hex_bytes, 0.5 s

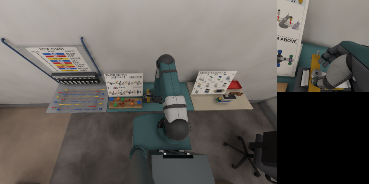R 118 921 464, -34 93 15, 38 -1 92, 37, tips 15 21 125, 24 73 125, 6 73 125. Head 0 62. Camera 1037, 0 88 47, 100 0 0

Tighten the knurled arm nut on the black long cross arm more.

6998BC6F67B95125129C7800800800800800800800800800800800
